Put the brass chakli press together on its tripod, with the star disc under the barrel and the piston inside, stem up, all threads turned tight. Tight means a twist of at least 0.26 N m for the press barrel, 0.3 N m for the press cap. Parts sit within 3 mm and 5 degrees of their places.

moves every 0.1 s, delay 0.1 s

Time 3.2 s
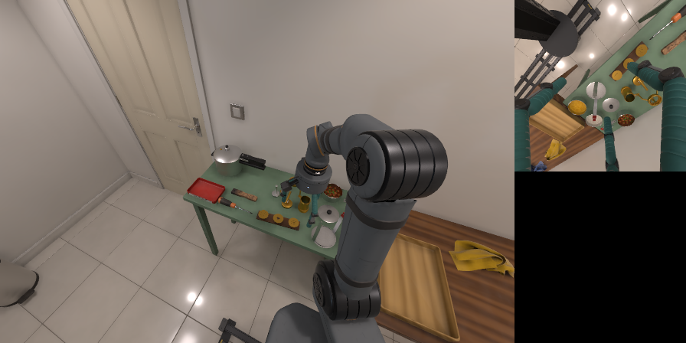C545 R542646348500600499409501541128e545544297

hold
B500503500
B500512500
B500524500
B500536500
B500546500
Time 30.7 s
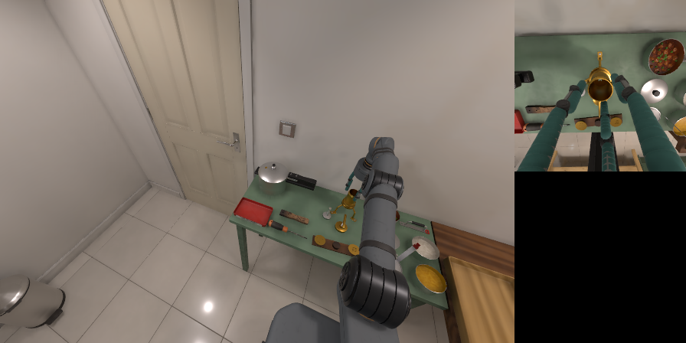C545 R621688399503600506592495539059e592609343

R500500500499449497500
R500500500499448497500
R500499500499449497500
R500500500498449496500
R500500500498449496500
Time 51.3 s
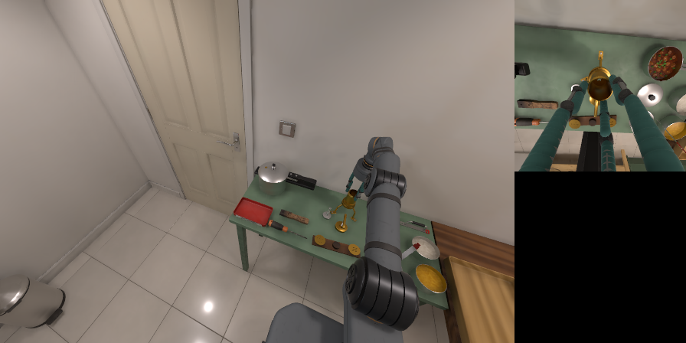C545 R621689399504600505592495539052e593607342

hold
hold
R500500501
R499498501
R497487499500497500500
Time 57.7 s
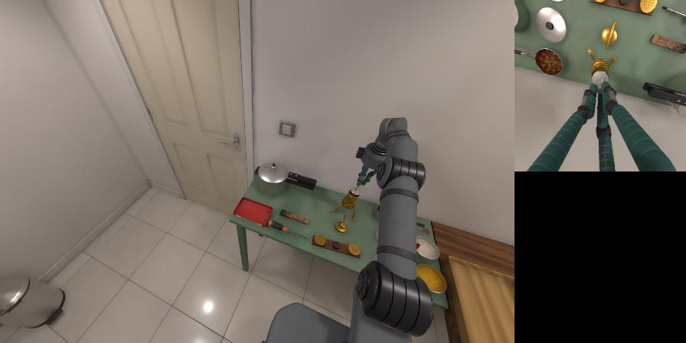C545 R621667398503600506418506443012e595593339

hold
hold
R500500500
hold
hold
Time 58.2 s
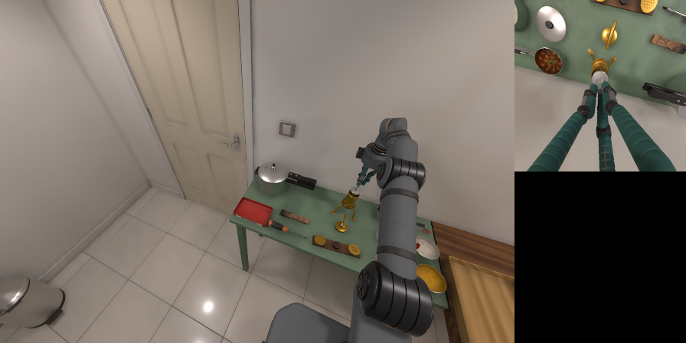C545 R621667398503600506418506442012e595593339

hold
R501501500
R501503501
R501505501
R501506500
R500506500
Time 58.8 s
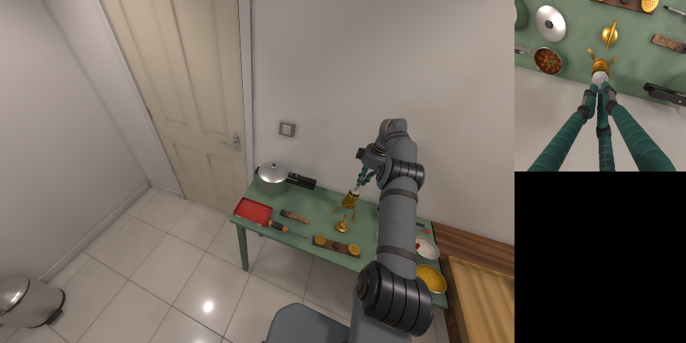C545 R621669398503600507418506443012e596594339

R500505500
R500505500
R500505500
R500504500
R501502500
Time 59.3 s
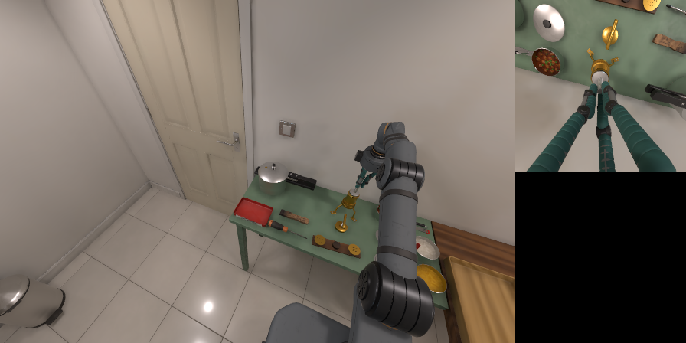C545 R621672398503600506418506442012e596595339

hold
hold
hold
R500506500
R500512500
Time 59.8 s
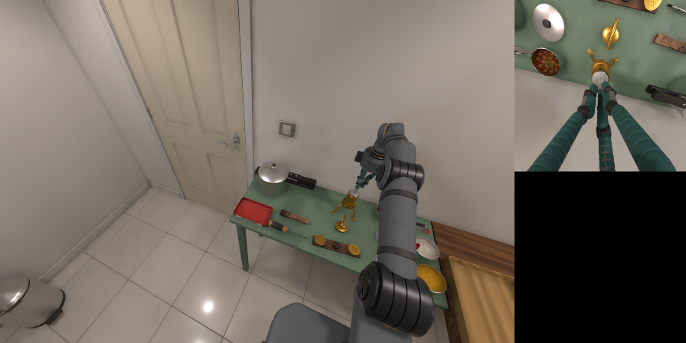C545 R621673398503600507418506442012e596595339

R500519500
R500523500
R500521501
R500516501
R500511500
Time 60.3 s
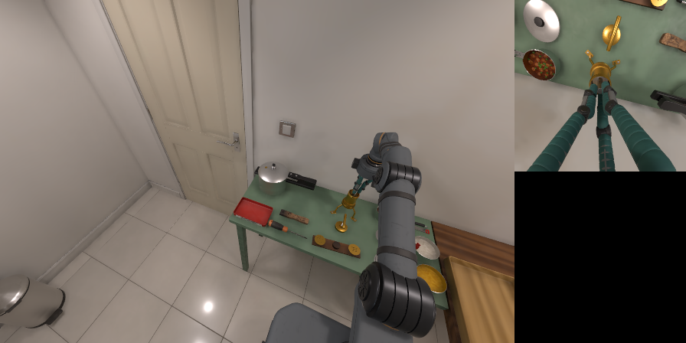C545 R621684398502600506418506443012e597599340

R500506500
R500502500
R500501500500500500510
R500501500500500500509
hold
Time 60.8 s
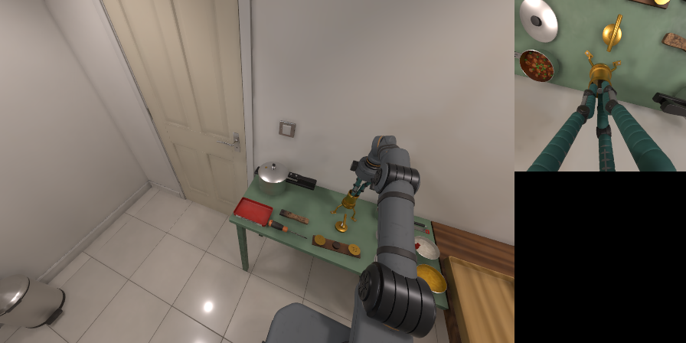C545 R621686398503600506418506443015e597600340

hold
hold
hold
R497491495500496499500
R493484487500490499540
R488493475499479498540
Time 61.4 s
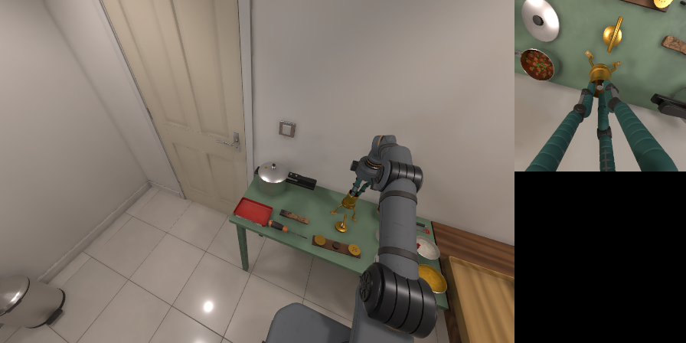C545 R619682396503600507423507437021e596592338

R485509465498469497540
R482521464497461497540
R483530465496456496540e499490488
R485535470497458497540
R490535477497466498540
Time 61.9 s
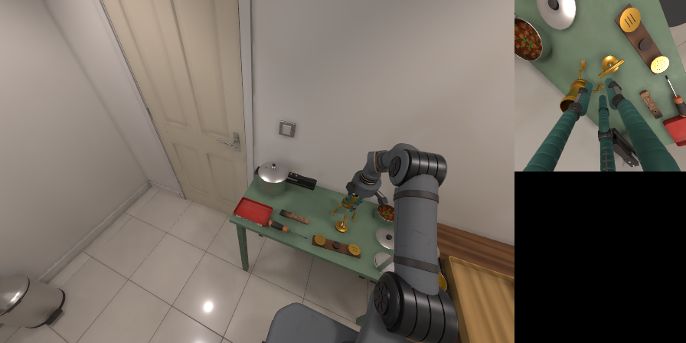C545 R612692379505600506477507403036e595581332

R494528487498477498540
R497521495499486499535
R499513498499493500500
R500506499499497500500
R500502500
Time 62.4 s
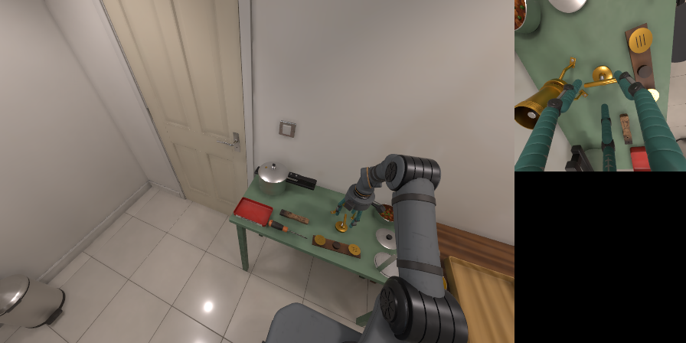C545 R609704374505600505510504401084e595586333

hold
R500501500
hold
hold
hold
R500506500
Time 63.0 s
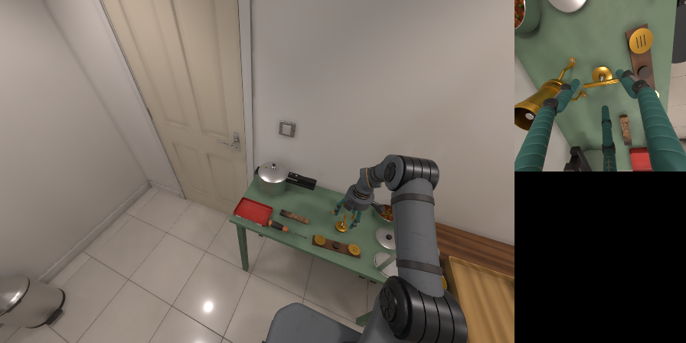C545 R609704374505600505509504401084e595586333

R501514499500500500494
R501522499
R500526500501501500492
R500528501
R500528500500500500500
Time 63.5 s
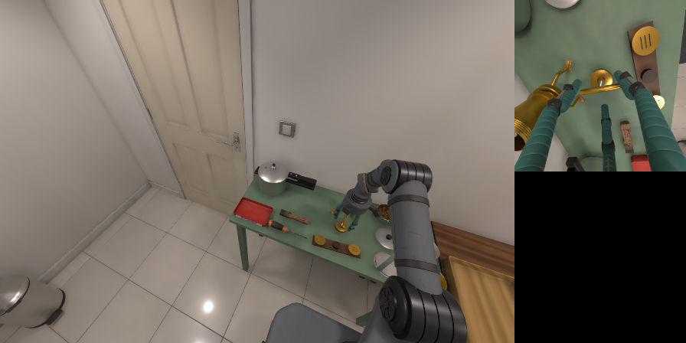C545 R609713374505600505509504400074e596593335

R500524500
R500518500501500500497
R500512500501500500500
R500507500
R500503501
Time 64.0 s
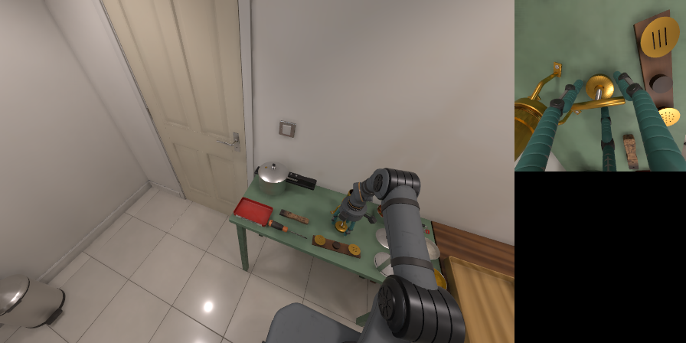C545 R609725374505600505509505401071e596603338

R500502500
hold
hold
hold
R500500500500500500476
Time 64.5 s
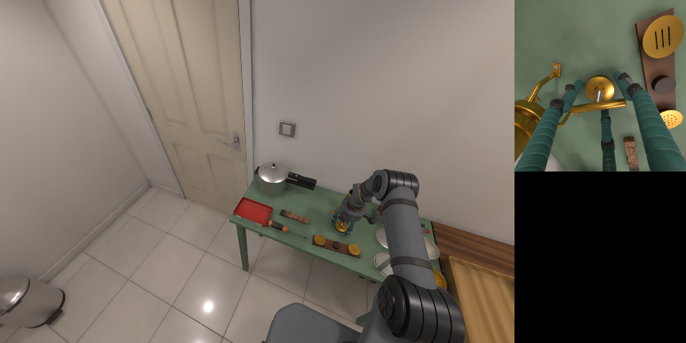C545 R609725374505600505509505401071e596603338

hold
hold
hold
hold
hold
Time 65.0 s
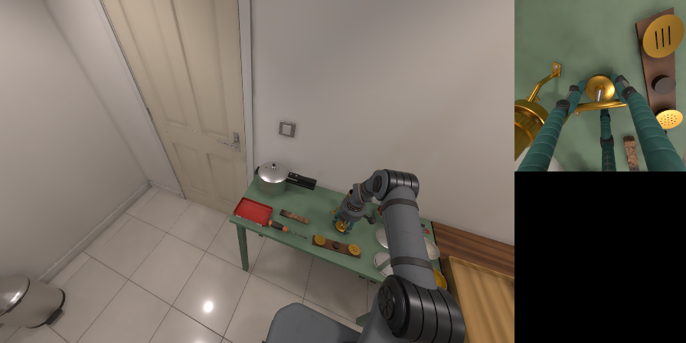C545 R609725374505600505509505401059e597603338

hold
hold
R500493500
R500481500
R500466502500497500500
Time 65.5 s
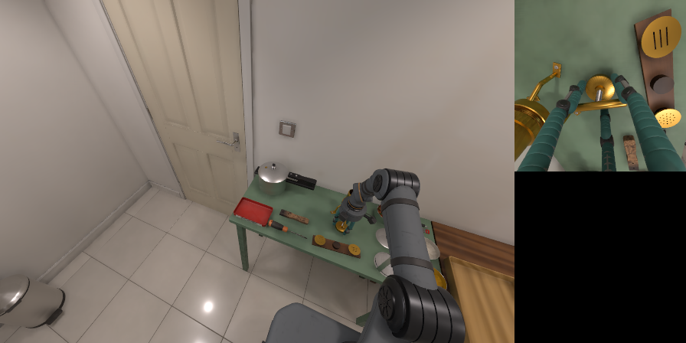C545 R609724374505600505509505401058e596602337

R501453501500494500500
R502446504499491500500
R504445508499490500500
R506447514499489500500
R508449520500487500500
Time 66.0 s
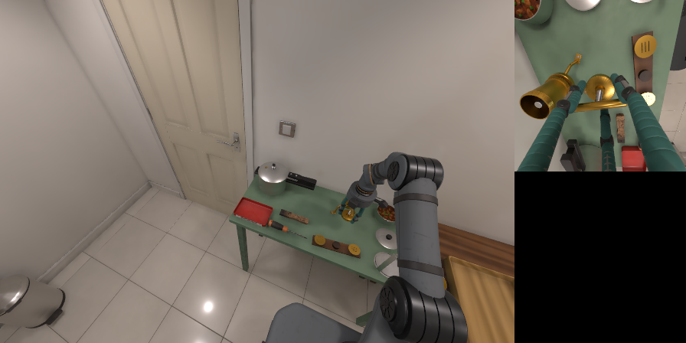C545 R611698377504600506522505403058e596585332

R512455527500487500500
R517464535500488500500
R518477538500490500500
R516492535501493499500
R512503526502495499500
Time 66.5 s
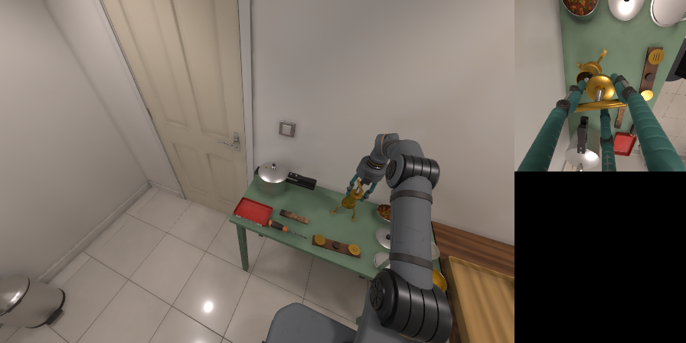C545 R619679394502600505544504410058e597591336

R507506516
R504506508501499499500
R502504503
R501502501
hold
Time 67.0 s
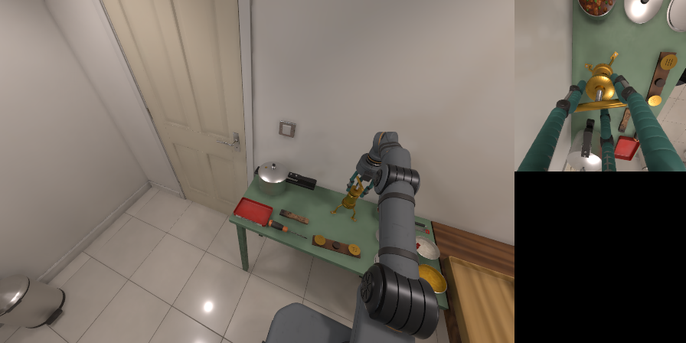C545 R621682399503600507546505411058e597601340

hold
hold
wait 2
R500503501
R499507501
R499508501500500501500
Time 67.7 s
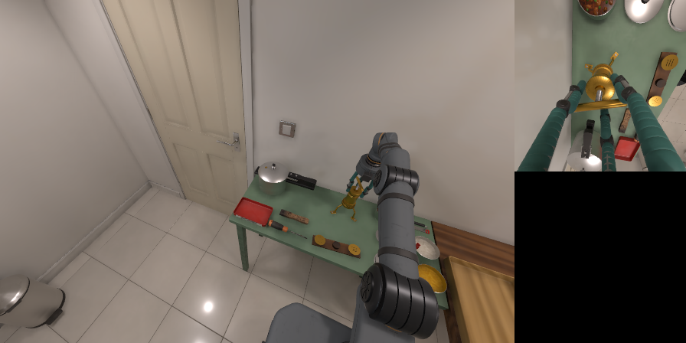C545 R621684399503600507546505411058e597602340

R500506500
R500504500
R499503500501500500500
hold
R500503501500503500500
